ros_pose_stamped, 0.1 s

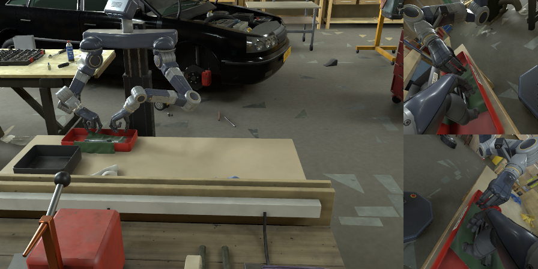R 399 -147 874, 0 1 -100, 0 100 1, 32, tips 15 23 125, 24 71 126, 6 70 125, -9 40 66, -21 39 59. L 398 4 877, 0 -1 -100, 0 100 -1, 32, tips 15 -23 124, 24 -70 125, 6 -70 125, -10 -40 66, -21 -39 59. Base. Camera 2276 541 1744, -90 -5 -43, -5 100 -1
right_pose: {position: {x: 0.3989, y: -0.1467, z: 0.8741}, orientation: {x: 0.001, y: 1.000, z: 0.003, w: 0.001}}
right_gripper: {position: 0.0321}
right_thumb: {thumb_x: 0.0149, thumb_y: 0.0231, thumb_z: 0.1248}
right_index: {index_x: 0.0238, index_y: 0.0706, index_z: 0.1256}
right_middle: {middle_x: 0.0059, middle_y: 0.0699, middle_z: 0.1251}
right_ring: {ring_x: -0.0095, ring_y: 0.0400, ring_z: 0.0658}
right_little: {little_x: -0.0213, little_y: 0.0395, little_z: 0.0592}
left_pose: {position: {x: 0.3982, y: 0.0044, z: 0.8772}, orientation: {x: -0.001, y: -1.000, z: 0.003, w: 0.001}}
left_gripper: {position: 0.0319}
left_thumb: {thumb_x: 0.0150, thumb_y: -0.0232, thumb_z: 0.1241}
left_index: {index_x: 0.0239, index_y: -0.0700, index_z: 0.1254}
left_middle: {middle_x: 0.0063, middle_y: -0.0702, middle_z: 0.1249}
left_ring: {ring_x: -0.0099, ring_y: -0.0402, ring_z: 0.0658}
left_little: {little_x: -0.0210, little_y: -0.0393, little_z: 0.0593}
base: {forward: 0.0000, left: 0.0000, turn_left: 0.000}

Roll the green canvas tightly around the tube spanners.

right_pose: {position: {x: 0.3952, y: -0.1558, z: 0.8688}, orientation: {x: 0.001, y: 1.000, z: 0.002, w: 0.000}}
right_thumb: {thumb_x: 0.0150, thumb_y: 0.0231, thumb_z: 0.1248}
right_index: {index_x: 0.0238, index_y: 0.0708, index_z: 0.1256}
right_middle: {middle_x: 0.0060, middle_y: 0.0701, middle_z: 0.1251}
right_ring: {ring_x: -0.0095, ring_y: 0.0401, ring_z: 0.0655}
right_little: {little_x: -0.0209, little_y: 0.0396, little_z: 0.0590}
left_pose: {position: {x: 0.3991, y: 0.0004, z: 0.8705}, orientation: {x: 0.000, y: -1.000, z: 0.001, w: 0.000}}
left_gripper: {position: 0.0322}
left_thumb: {thumb_x: 0.0152, thumb_y: -0.0237, thumb_z: 0.1241}
left_index: {index_x: 0.0238, index_y: -0.0701, index_z: 0.1254}
left_middle: {middle_x: 0.0063, middle_y: -0.0703, middle_z: 0.1249}
left_ring: {ring_x: -0.0099, ring_y: -0.0402, ring_z: 0.0659}
left_little: {little_x: -0.0213, little_y: -0.0395, little_z: 0.0585}
